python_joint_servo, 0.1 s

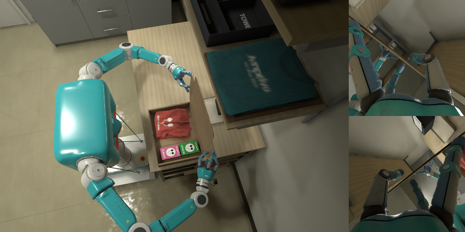R joints 59 76 -60 86 8 39 -13, 593 -272 227, 48 88 -1, -88 48 0, 22, tips 0 -17 124, 94 0 110, 0 18 123, -96 0 109. L joints 47 54 -34 100 -63 21 44, 584 142 228, 52 -85 -1, 85 52 0, 22, tips 0 18 124, 96 0 108, 0 -17 123, -96 0 109. Torso joints 360. Base. Camera 376 -457 1226, 7 39 -92, 98 -19 0
right.servo_j([1.036, 1.318, -1.052, 1.505, 0.145, 0.678, -0.224])
right.gripper.move(0.022)
right.move_thumb(0.000, -0.017, 0.124)
right.move_index(0.094, 0.000, 0.110)
right.move_middle(0.000, 0.018, 0.123)
right.move_ring(-0.096, 0.000, 0.109)
left.servo_j([0.821, 0.951, -0.593, 1.753, -1.100, 0.371, 0.776])
left.gripper.move(0.022)
left.move_thumb(0.000, 0.018, 0.124)
left.move_index(0.096, 0.000, 0.108)
left.move_middle(0.000, -0.017, 0.123)
left.move_ring(-0.096, 0.000, 0.109)
torso.move(0.360)
base.move(0.000, 0.000, 0.000)

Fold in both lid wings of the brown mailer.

right.servo_j([1.036, 1.318, -1.053, 1.504, 0.145, 0.679, -0.223])
right.move_thumb(0.000, -0.018, 0.124)
right.move_index(0.097, 0.000, 0.108)
right.move_ring(-0.097, 0.000, 0.108)
left.servo_j([0.821, 0.952, -0.593, 1.752, -1.099, 0.372, 0.776])
left.gripper.move(0.021)
left.move_thumb(0.000, 0.015, 0.124)
left.move_index(0.097, 0.000, 0.107)
left.move_middle(0.000, -0.016, 0.123)
left.move_ring(-0.097, 0.000, 0.107)
